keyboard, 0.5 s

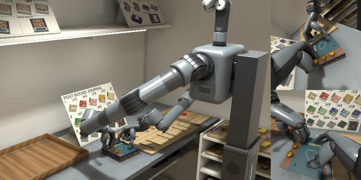R -37 759 1617, -37 85 -37, -66 4 75, 51, tips 20 1 124, 28 92 126, 6 44 74, -13 41 65. L -120 754 1575, 3 100 2, -58 4 -81, 19, tips 18 -31 123, 25 -65 124, 6 -67 125, -13 -42 58. Base. Camera 806, 1 27 96, 100 -3 0

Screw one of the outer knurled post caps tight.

R> z2 L> d1 f2 w1 q37 x3 thumb -1 -5 1 index 0 7 0 middle 0 1 0 ring 0 2 9
